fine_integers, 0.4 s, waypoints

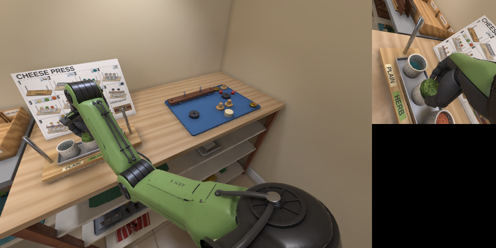R 652 18 963, 3 -4 -100, 84 54 0, 38, tips 15 18 124, 24 72 125, 7 72 125, -10 41 61. Base. Head -38 41. Camera 117 -52 1352, 59 -46 -66, -61 -79 0
65242,1750,96273,14878,27130,-378,3846,1476,1829,12437,2371,7154,12522,666,7196,12511,-1001,4137,6091,0,0,0,-6608,7206

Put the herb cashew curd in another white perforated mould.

65282,1715,96300,14900,27085,-407,3954,1486,1675,12439,2372,7258,12574,666,7248,12513,-1000,4145,6093,0,0,0,-6584,7217
